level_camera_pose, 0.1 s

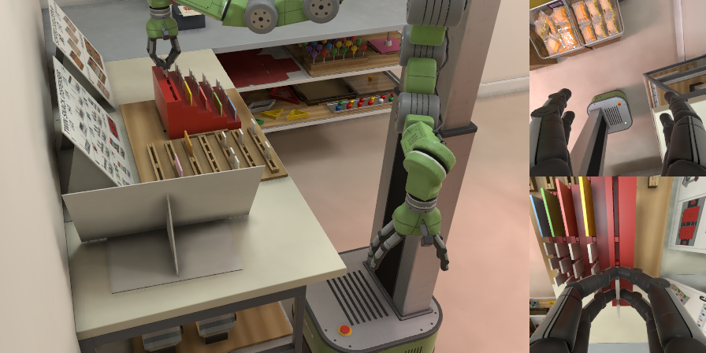R -293 822 1685, 0 100 0, -95 0 -32, 0, tips 19 -5 145, 18 6 145, -18 8 146, -18 -8 146. L 320 901 925, 0 100 0, -100 0 1, 126, tips 18 74 147, 18 -74 147, -18 -74 147, -18 74 147. Base. Camera 1872, 1 60 80, 100 -2 0
R427706671500600500405500468000t500500500i500500500m500500500r500500500 L580725481500600500400500501126t500500500i500500500m500500500r500500500 B500500500

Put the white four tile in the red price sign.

R427709671500600500405500468000t500508496i500487494m500485493r500515493
